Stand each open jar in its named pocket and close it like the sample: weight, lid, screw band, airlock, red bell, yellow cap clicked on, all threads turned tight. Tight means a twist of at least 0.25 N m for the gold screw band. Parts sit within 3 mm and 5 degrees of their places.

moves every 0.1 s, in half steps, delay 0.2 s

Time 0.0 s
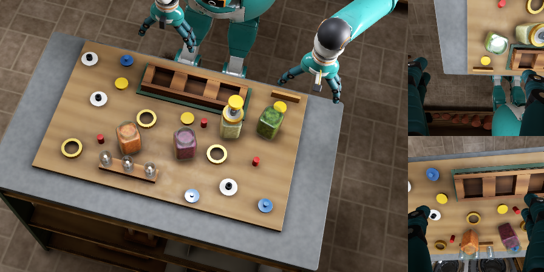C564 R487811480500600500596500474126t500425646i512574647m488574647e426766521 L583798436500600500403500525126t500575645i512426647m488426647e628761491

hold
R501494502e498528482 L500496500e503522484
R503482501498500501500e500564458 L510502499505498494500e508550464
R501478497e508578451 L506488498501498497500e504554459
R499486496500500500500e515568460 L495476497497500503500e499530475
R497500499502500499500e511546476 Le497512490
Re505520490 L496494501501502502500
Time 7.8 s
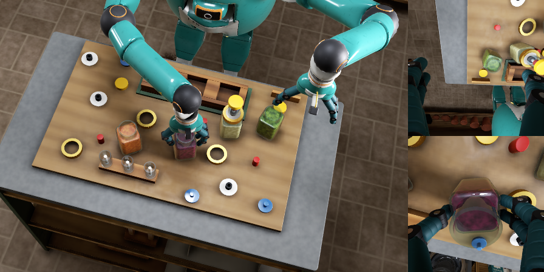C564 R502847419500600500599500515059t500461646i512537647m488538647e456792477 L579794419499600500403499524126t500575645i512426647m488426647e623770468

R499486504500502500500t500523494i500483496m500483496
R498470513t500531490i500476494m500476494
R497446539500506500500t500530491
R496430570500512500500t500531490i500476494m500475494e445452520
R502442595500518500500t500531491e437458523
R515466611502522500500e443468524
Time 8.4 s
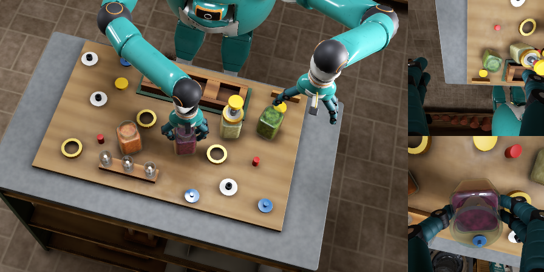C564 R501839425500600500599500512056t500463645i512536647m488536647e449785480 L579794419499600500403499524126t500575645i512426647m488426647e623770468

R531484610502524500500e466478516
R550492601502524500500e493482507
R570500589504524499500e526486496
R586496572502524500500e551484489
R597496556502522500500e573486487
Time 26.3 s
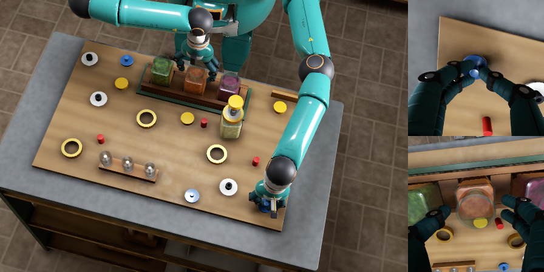C564 R509831470501600499596499471071t500455645i512543647m488544647e436776486 L562857377500600499400500506005t500512645i512489646m488491647e587796448

R449472523504504499500e456486528 L503450520500498500500t500496499
R423490538506506499500 L507430539i500503499m500503499
R406500545508506499500 L512426567500496500500
R401500548508506499500 L513424587500496500500
R393500551508508499500 L512422602502494500500
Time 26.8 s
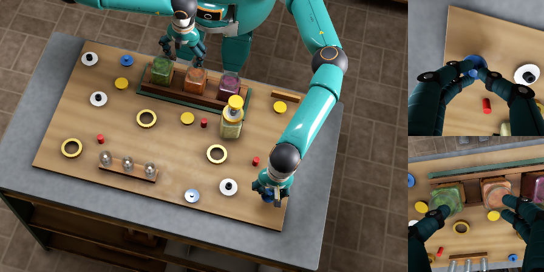C564 R494824477502600503595499468072t500455645i512544647m488544647e421774495 L563844386500600499400500505003t500510645i512489646m488491647e600786452

R388504554510508498500e403510598 L505418613502494502500
R386518554510508498500 L496424616502494502500
R387536552510508498500 L490436615502494500500e550464542
R406560545508506499500 L479460613502494500500e537470536
R433576532506504499500 L471480611502494500500
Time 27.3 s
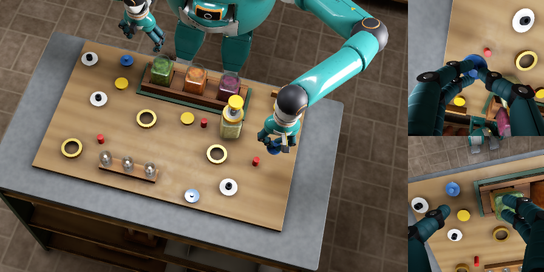C564 R464828492505599510592500461072t500455645i512544647m488544647e396779522 L564825416500600498400500499003t500510645i512489646m488491647e620774464

R461582519504502499500 L460494607504494499500
R483578507 L451496604502494500500
R496562501 L441500602502494502500
R500540500 L432500599502494502500e466476490
R502520502 L431500591502494500500e453472484
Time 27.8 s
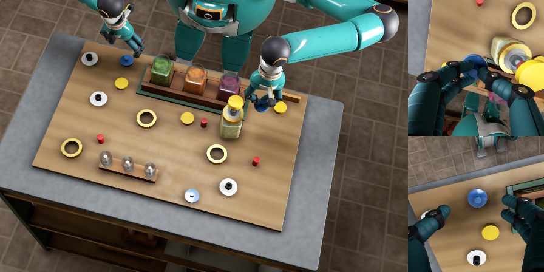C564 R453848496506599513591500459072t500455645i512544647m488544647e390786533 L552822444500600498400500494003t500510645i512489646m488491647e623769468

R500508502 L431500581502494500500e444474481
R500502500 L444502561
L462504537502498502500
L479502518
hold
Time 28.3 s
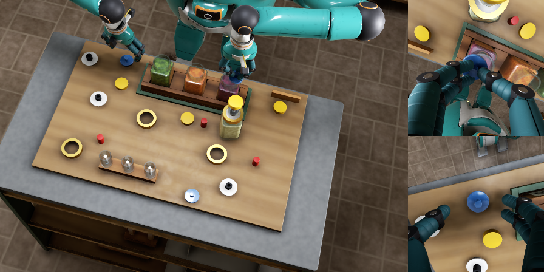C564 R454851497506599513591500459072t500455645i512544647m488544647e390788533 L536823463500600499401500490003t500510645i512489646m488491647e610764464

hold
R500508498t500502500i500498500m500498500 L498504498504500499500
R497518496t500510500i500490500m500490500 L494510499508500497500
R497526496t500512500i500488500m500488500 L494512499
R500530498t500512500i500488500m500488500 L498512500
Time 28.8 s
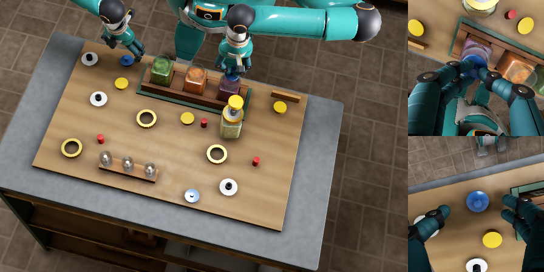C564 R453853496506599513591500459068t500457645i512542647m488542647e390788532 L534824464501600502401501489003t500510645i512489646m488491647e608764463

R500524500t500512500i500488500m500488500 L500512500
R500518500t500512500i500488500m500488500e498500500 L502514500
Rt500512500i500488500m500488500 L500516500
R500502500t500501500i500499500m500499500 L500518500
Rt500503499i500497499m500497499 L500516500
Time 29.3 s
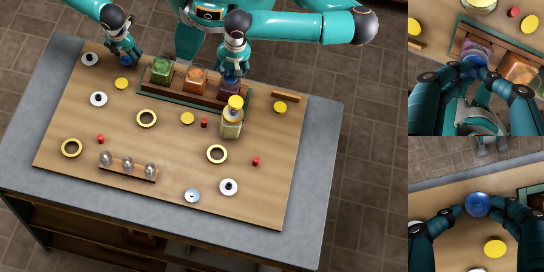C564 R453858496506599513591500459031t500476645i512523647m488524647e390790531 L534827464501600502401502489003t500510645i512489646m488491647e608765462

Rt500502500i500498500m500498500 L500510502
Rt500505499i500496499m500496499 L500506502
hold
Rt500502500i500497500m500497500
Ri500499500m500499500
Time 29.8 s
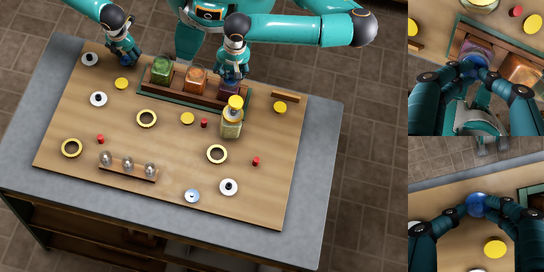C564 R453858496506599513591500459022t500480645i512519646m488520646e390790531 L534830464501600502401502489003t500510645i512489646m488492647e608766461

Rt500501500i500499500m500499500
Rt500500501
Rt500502500i500498500m500498500 Lt500498499i500502499m500502499
R500502500t500504501i500496501m500496501 Lt500499500i500501500m500501500
R500504500t500505500 L500498500t500501500i500499500m500499500
Rt500504500i500496500m500496500 Lt500502500i500498500m500498500
Rt500505500i500494500m500495500 Lt500504500i500496500m500496500
Rt500505500i500494500m500494500 Lt500505500i500495500m500495500
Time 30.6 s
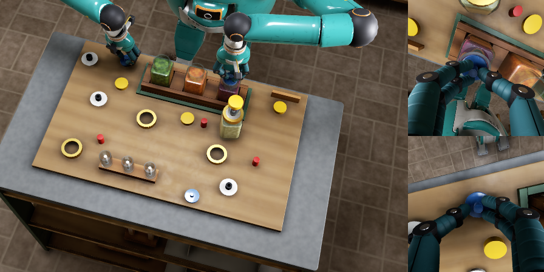C564 R453859496506599513591500459013t500485645i512515647m488515647e390790531 L534830464501600502401502489005t500511645i512488646m488491647e608766461

Rt500505500i500495500 L498498500t500509500i500490500m500488500
Rt500505500m500495500 L495486497i500494500m500491500
Rt500501499i500498499m500499499 L488474490
Rt500504498i500496498m500497498 L467474471
R500498500 L443480451
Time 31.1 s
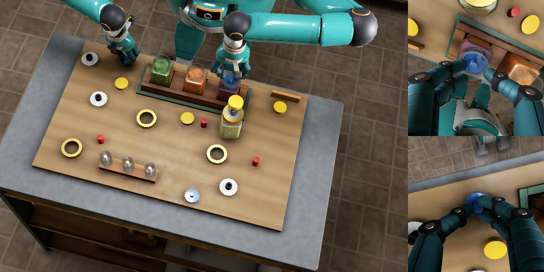C564 R453859496506599513591500459004t500489646i512511647m488510647e390790531 L533827463501600502401502489024t500520645i512479646m488480647e607765461

R500486498m500497499 L423490428500502500500e423502477
R500468498 L415498411e415506478
R500440500 L428502401496502501500
R504414497 L446502400
R520400486500502500500 L466512400496502503500
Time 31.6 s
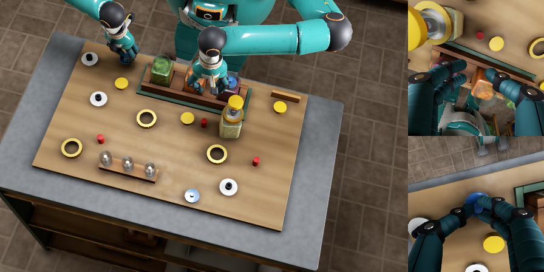C564 R453852496506599513591500459004t500489646i512510647m488510646e390788532 L514824443502600502400502491025t500521645i512479646m488479647e587767456

R542398472500504500500e526464453 L486526399
R569406453502506500500e548464414 L508544395
R589418440502508502500e565466393 L529558398496502503500
R595446439502508502500e573474396 L551570398
R590472444500508500500 L570574399496502501500
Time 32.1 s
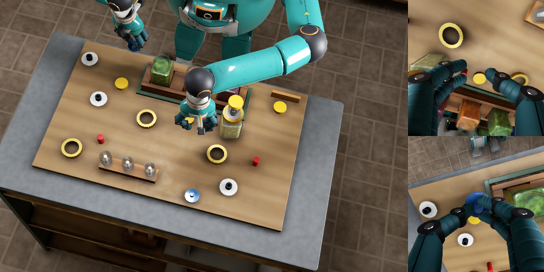C564 R467826487506599513589500455004t500489646i512510647m488510647e400778516 L512832416500600501400501492025t500521645i512479646m488479647e577776452

R566494458500506498500 L583572404498502500500
R540502475498504498500 L585560416
R518506489 L569544441
L544526464496502501500
L521512482
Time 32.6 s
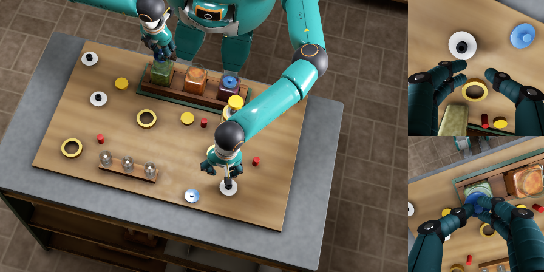C564 R483823477507599513587500451004t500489646i512510647m488510647e412776502 L533849393500600501400500493025t500521645i512479646m488479647e582788449

hold
hold
hold
R500504500496500501500 L502508498
R500510502492500501500 L502516498
R500512502 L500524498
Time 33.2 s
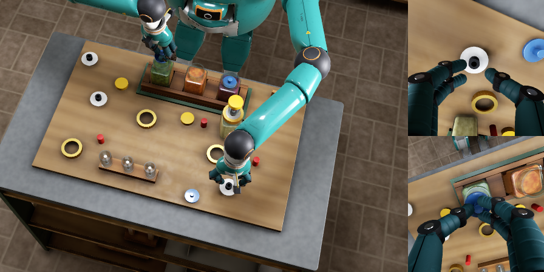C564 R483823477507599512587500451004t500489646i512510647m488510647e412776502 L535851391500600499400500494025t500521645i512479646m488479647e583790448

R500512500 L500528498500498498500
R500512500 L500524500
R500514500 L500518500500500500500
R500516500
R500520500
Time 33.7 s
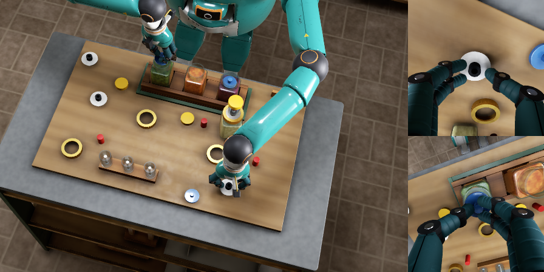C564 R483826477507599509587499451004t500489646i512510647m488510647e411778502 L536857390500600499400500493025t500521645i512479646m488479647e583793448

R500516500
R500510500
R500504500
hold
R500500500
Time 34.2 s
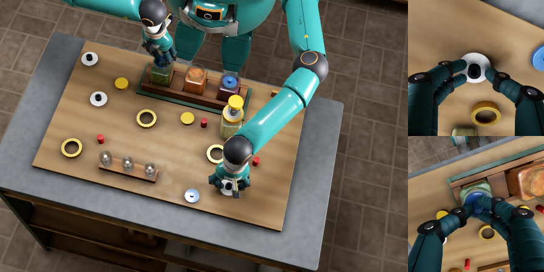C564 R483830477507599509587499451004t500489646i512510647m488510647e411780502 L536858390500600499400500494025t500521645i512479646m488479647e583793448

hold
Ri500498500m500498500 Lt500496500i500504500m500505500
Rt500501500i500499500m500499500 L500502500i500505500
R500498500t500499500i500501500m500501500 L500504500t500496500m500505500
Rt500497500i500502499m500502499 Lt500496500i500505500m500506500
Rt500496500i500503500m500504500 Lt500496500i500505500m500505500
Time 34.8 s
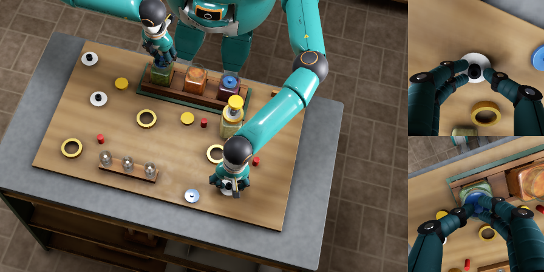C564 R483830477507599509587499451005t500489646i512511647m488510647e411780502 L536858390500600499400500494017t500518645i512483647m488484647e583793448

Rt500495500i500505500m500505500 Lt500496500i500505500m500506500
R500498500t500492500i500509500m500509500 Lt500501500i500505500m500501499
R498490500i500507500 Lt500499500i500501500m500502499
R494480501 Lt500496498i500502499m500504498
R481474507498500502500 L500490500i500500499
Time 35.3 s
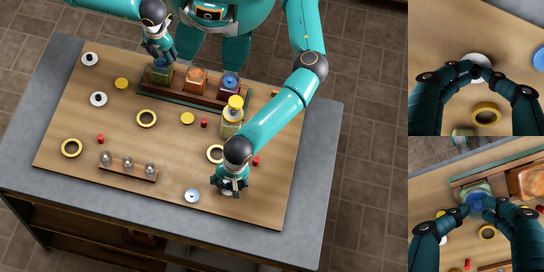C564 R483829477507599509587499451021t500481646i512518647m488518646e411779502 L536858390500600499400500494012t500517646i512488647m488487647e583793448

R462474515498498502500 L503476504i500501499
R437484521498496502500e457492554 L517454515t500496499
R417500527496494503500e446498572 L537436528i500502499e555452513
R408516532496494503500 L560422551
R403530535496494503500 L576418572502498500500
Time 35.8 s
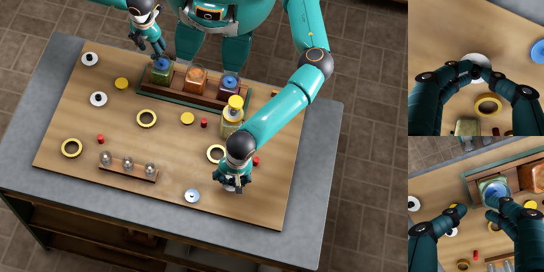C564 R469825481505600507588499453024t500479646i512520647m488520646e402777513 L539849393500600499400500494011t500515645i512487646m488487647e589787449

R400548534494494503500 L578418586502498500500
R400560534494494503500 L568420590
R400568534494494503500 L551430593502498500500
R402572533495494505500 L535446593e563470548
R412566530497494505500 L516468595502498500500e547480538
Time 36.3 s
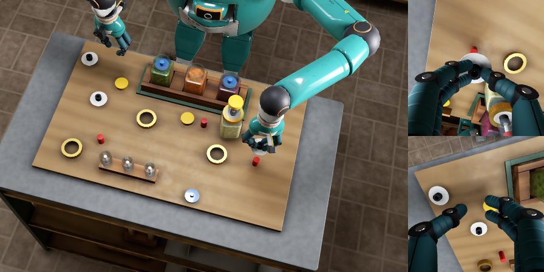C564 R442838490502600502591499458024t500479646i512520647m488520646e389782542 L557828416500600498400500492011t500515645i512488646m488487647e616774462

R425554525496496503500 L500486595e536488530
R448536517 L484496592502498500500e518488519
R467524510498498502500 L466500593e501486508
R485510505 L445500595502498500500e481482495
R496502501 L431500593
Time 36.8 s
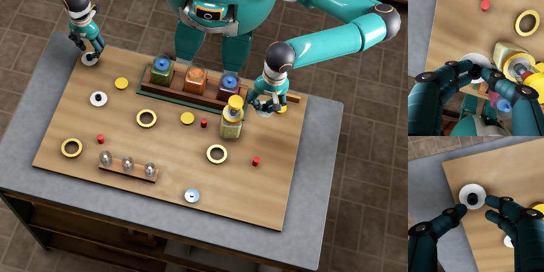C564 R425851497500600500592500462024t500479646i512520647m488520646e388782560 L556824441500600498400500491011t500515645i512488646m488487647e625770469

L423502584
L424500574502498500500
L440502553
L461502531
L482502515
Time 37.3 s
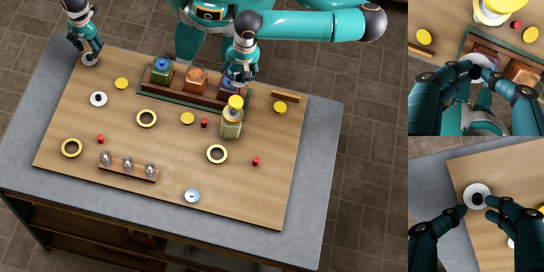C564 R424851497499600500592500462024t500479646i512520647m488520646e388782561 L537824462501600499401501489011t500515645i512488646m488487647e611764464

L495500505
Le501494504
hold
hold
R500508500 L502506498
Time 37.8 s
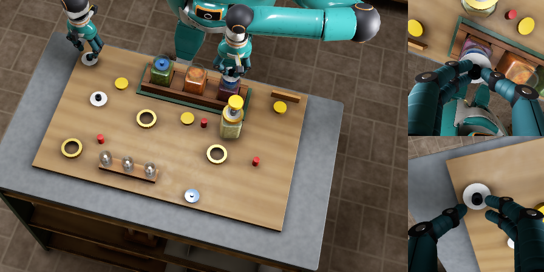C564 R424851497499600500592500462024t500479646i512520647m488520646e388782561 L534824464500600499401500489011t500515645i512488646m488487647e608763463

R500518502 L501510496
R500526502 L502512498
R498528502 L500514500
R500524502 L500514500
R500518500 L500514500
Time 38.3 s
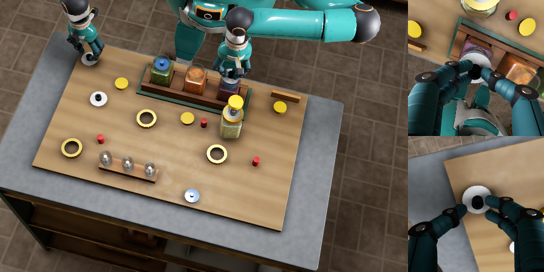C564 R424856497499600500592500462024t500479646i512520647m488520646e387782560 L535827463500600499401500489011t500515645i512488646m488487647e609764463

L500510500
L500508500
hold
R500500500
hold
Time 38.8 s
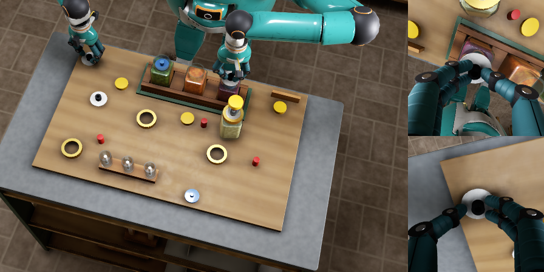C564 R424859497499600500592501462024t500479646i512520647m488520646e387783560 L535829463500600499401500489010t500515645i512488646m488487647e608765462

hold
Rt500506500i500494500m500495500 L500500500t500498500i500501500m500502500
R500502500 L500498500t500501500i500501500m500501500
Lt500502500i500498500m500498500
Rt500506500i500494500m500495500 Lt500503500i500497500m500497500
Rt500506500i500494500m500495500 Lt500504500i500495500m500496500
Rt500503500i500494500m500495500 L500498500t500505500i500494500m500494500
Rt500503498i500498498m500498499 L500488500i500495500
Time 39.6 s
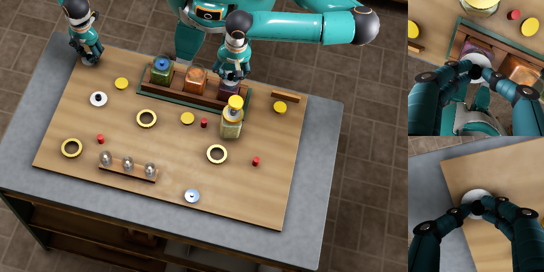C564 R424859497499600500592501462012t500485646i512514647m488515647e387783559 L535829463500600499401500489015t500517646i512486646m488485647e609765462

R500498500t500504497i500498498 L500472498
R502490500 L496446489
R506478497m500498499 L492426475498502500500
R519456493t500503499m500497499 L483420450496506499500i500499500e479474506
R538436487500502500500 L474430423496506499500e463478498
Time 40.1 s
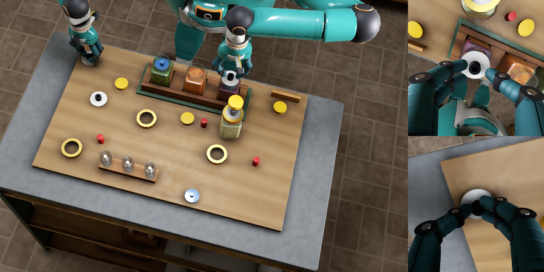C564 R424857497499600500592501462010t500487645i512513647m488515647e387783560 L534820462500600499401500489025t500522646i512480646m488480647e608762464

R563422479500504500500 L467458404496508499500e455496486
R582416471502504500500e508494417 L465488390494510501500e449510476
R591414466502506500500 L464522387492510501500e448522472
R597416465502506500500 L464546387492508499500e446530471
R602432466500506500500 L462568387492508499500e442542468
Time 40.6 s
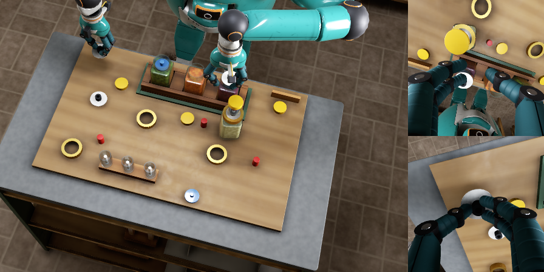C564 R440838491499600499591500459010t500487645i512513647m488515647e389781543 L526808438500600495400500497025t500522646i512480646m488479647e596762460

R602450466500504500500 L462582387492510501500e440550468
R602470466500504500500 L462586387492510501500
R600486466502506500500 L462586387492510501500
R586496471 L463586393492508501500
R571500475500504498500 L466582398490508502500
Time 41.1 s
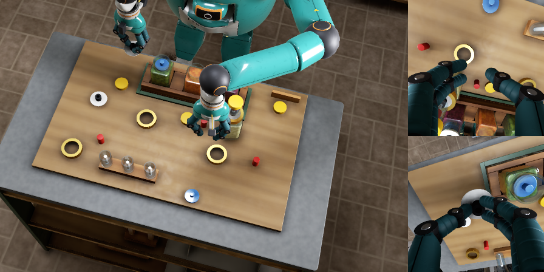C564 R467824482499600500589501455010t500487645i512513647m488515647e404776512 L517827408500600490400500505025t500522646i512480646m488479647e578776452

R550504485 L471576416492508501500
R533510490 L478572433494506501500
R517508495 L487556458494504501500
L492536479
L497516492
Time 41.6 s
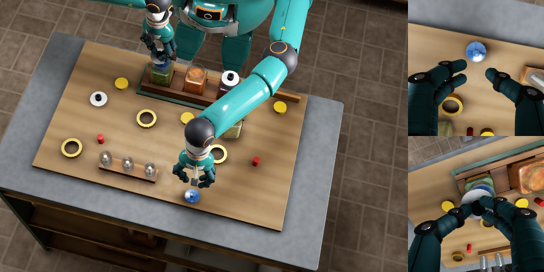C564 R482825477499600500588501452010t500487645i512513647m488515647e413776501 L510847385498599486401500511025t500522646i512480646m488479647e557792451

R500500500 L498508498
hold
hold
R500504500493502497500 L500508500t500497500i500502500m500504499
R500508502487502496500 L500518500t500497499i500501500m500503499
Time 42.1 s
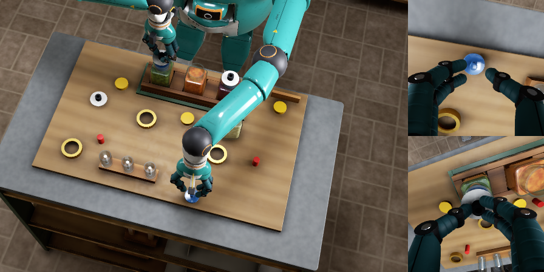C564 R483825477500600500588500452010t500487645i512513647m488515647e413776501 L509850383498599484401500512025t500522646i512480646m488479647e556793451

R498510502489500498500 L500526500t500496499i500502500m500504499
R498510500 L500528500t500499500i500501500m500501500
L500524498t500497499i500502499m500502499
R502502500 L500518500t500500501i500502500m500500501
L500508500t500498500m500502500
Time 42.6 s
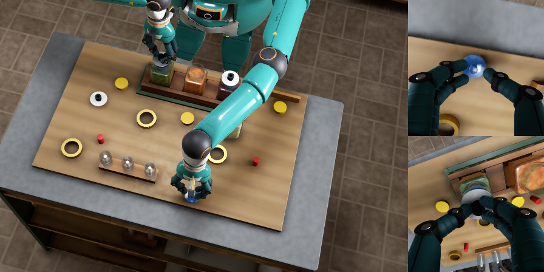C564 R483827477501600493588496452010t500487645i512513647m488515647e411777503 L509856383498599484401500512019t500519645i512481646m488483646e556797451

Lt500498500
Lt500501500m500499500
Lt500501500m500499500
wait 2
R498500502
R498502502
R500506500
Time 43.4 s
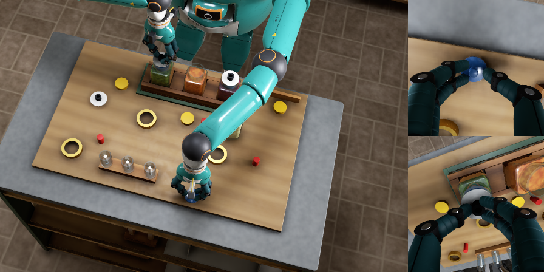C564 R483827477501600494588496452010t500487645i512513647m488515647e411777503 L509857383498599484401500512018t500518645i512483646m488483647e556797451

R500510500
R500512500
R500510500
R500508500e502494502
Re502494502
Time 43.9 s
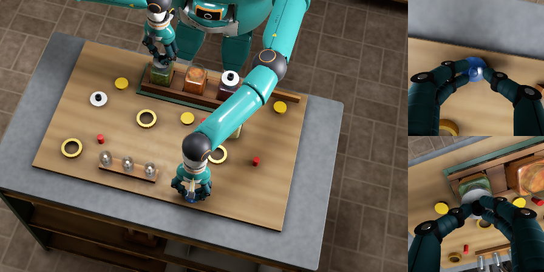C564 R483829477501600494588496452010t500487645i512513647m488515647e411778503 L509857383498599484401500512018t500518645i512483646m488483647e556797451

hold
hold
hold
Rt500502500i500499500 Lt500496500i500504500m500504500
R500500500t500501500m500499500 L500498500m500505500
Rt500499500i500501500m500501500 Lt500496500i500504500
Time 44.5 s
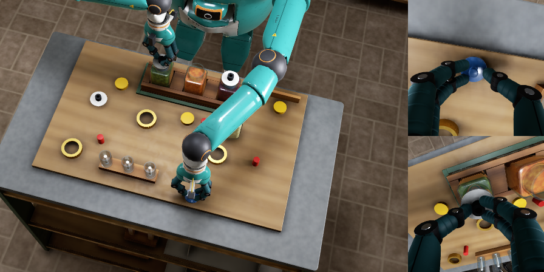C564 R483830477501600494588496452010t500487645i512513646m488515647e411777503 L509857383498599484401500512017t500517645i512483646m488483647e556797451

Rt500498500i500502500m500502500 Lt500496500i500505500m500505500
R500500500t500496500i500504500m500504500 Lt500496500m500505500
R500498500t500495500i500505500m500505500 Lt500496500i500505500m500505500
R500488500t500494500i500506500 Lt500498500i500505500m500501500
R500476500 L500498500t500501500i500505500
